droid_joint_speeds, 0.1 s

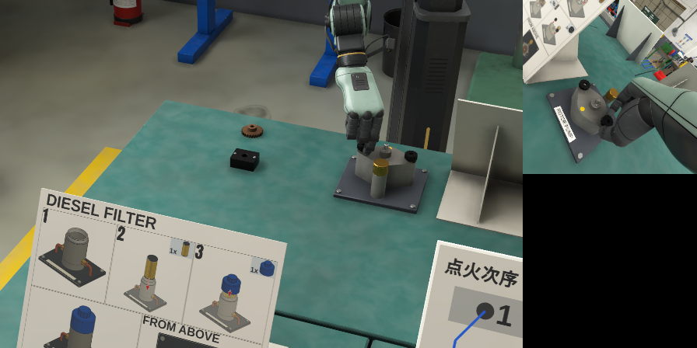R joints -82 -14 134 11 -84 -17, 72 368 92, 0 0 -100, -20 98 0, 14, tips 21 34 149, 21 80 150, 8 53 84, -13 50 75. Torso joints 727. Base. Camera 312 1957 1099, -1 -82 -57, -100 0 2

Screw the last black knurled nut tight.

[0.00, 0.00, 0.00, 0.00, 0.00, 0.00, 0.85, -0.057, 0.011, 0.001, 0.053, -0.010, 0.000, 0.000, 0.000, 0.000, 0.000, 0.000, 0.000, 0.000, 0.000, 0.000, 0.00]
